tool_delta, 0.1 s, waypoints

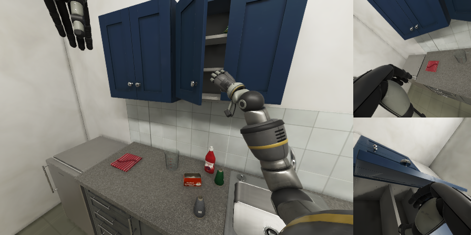R 186 29 597, 14 0 99, -76 -64 11, 40, tips 13 13 104, 18 66 106, 4 66 105, -10 66 102, -23 68 92. L -168 -64 262, 0 100 0, 48 0 -88, 81, tips 13 10 103, 18 -89 104, 3 -89 105, -11 -90 102, -24 -88 86. Camera 1537, 0 31 95, 100 0 0

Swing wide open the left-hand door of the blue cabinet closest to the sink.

R506504514493506500501t500500500i500500500l500499500 L500500500
